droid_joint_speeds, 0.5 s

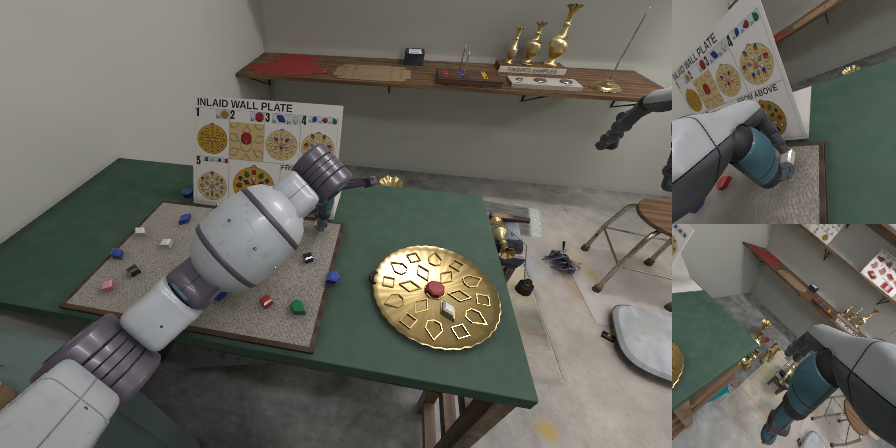R joints 55 91 -21 102 -95 64 -167, 643 -613 1140, 0 0 -100, 100 0 0, 119, tips 21 -13 152, 30 130 154, 6 130 155. L joints 74 15 -53 95 13 -96 61, 800 -29 912, 4 1 -100, -98 -21 -4, 5, tips 21 -39 153, 24 -75 155, 9 -54 85. Torso joints 467. Base. Camera 206 -9 1433, 74 -8 -67, -11 -99 0

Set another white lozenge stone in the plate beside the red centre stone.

[0.00, 0.00, 0.00, 0.00, 0.00, 0.00, 0.00, 0.00, 0.000, 0.000, 0.000, 0.000, 0.000, 0.000, 0.000, 0.000, 0.000, 0.00, 0.03, -0.06, 0.15, 0.12, 0.07, -0.15, 1.00, 0.000, 0.000, 0.000, 0.000, 0.000, 0.000, 0.000, 0.000, -0.010, 0.000, 0.000, 0.000, 0.000]
